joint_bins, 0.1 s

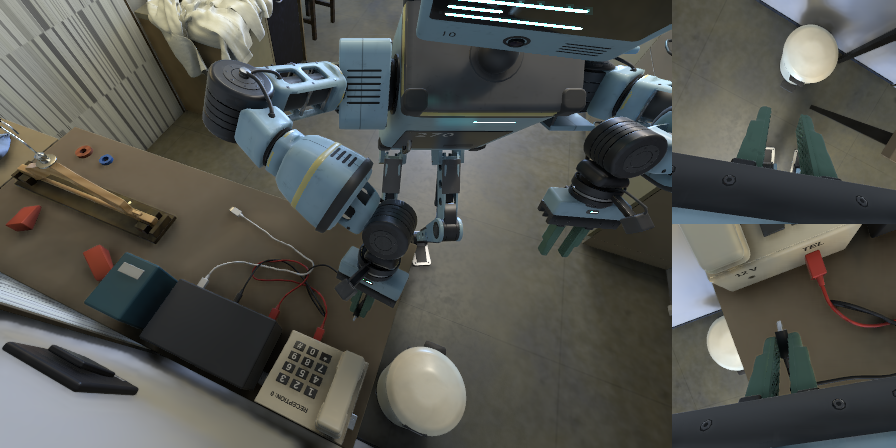R joints -22 139 56 111 -92 73 -86, 557 -252 71, 31 -18 -93, -47 -88 1, 11. L joints 143 37 -88 126 -90 90 -97, 455 118 134, 33 -3 -94, -9 -100 0, 27. Torso joints 285. Base. Camera 725 -286 669, -51 -2 -86, -2 100 -1

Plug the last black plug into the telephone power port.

121 131 129 118 126 123 118 0 128 128 128 128 128 128 128 62 129 128 128 128
